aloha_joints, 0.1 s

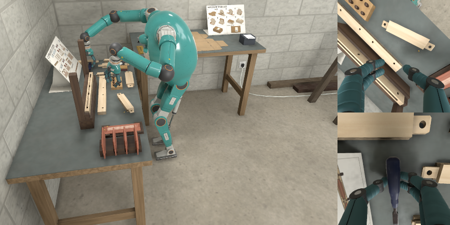R joints 91 51 -90 68 95 -68 -146, 582 -250 789, 0 -2 -100, -100 -4 0, 20, tips 0 -19 145, 12 19 146, -12 18 146. L joints 19 74 15 117 88 -98 -20, 394 392 952, 18 -22 -96, -61 74 -28, 39, tips 0 29 145, 12 -27 146, -12 -28 146. Torso joints 454. Base. Camera 341 1822 1703, -17 -80 -57, -98 19 1
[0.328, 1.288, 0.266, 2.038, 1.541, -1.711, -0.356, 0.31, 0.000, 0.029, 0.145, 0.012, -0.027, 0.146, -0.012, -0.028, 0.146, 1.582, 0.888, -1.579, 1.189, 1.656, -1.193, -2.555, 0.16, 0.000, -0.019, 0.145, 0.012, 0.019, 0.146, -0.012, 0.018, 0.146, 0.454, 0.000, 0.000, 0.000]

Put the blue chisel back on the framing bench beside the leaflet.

[0.327, 1.290, 0.271, 2.040, 1.543, -1.712, -0.355, 0.31, 0.000, 0.029, 0.145, 0.012, -0.027, 0.146, -0.012, -0.027, 0.146, 1.591, 0.881, -1.616, 1.180, 1.675, -1.163, -2.559, 0.05, 0.000, 0.008, 0.133, 0.012, -0.004, 0.136, -0.012, -0.005, 0.135, 0.453, 0.000, 0.000, 0.000]
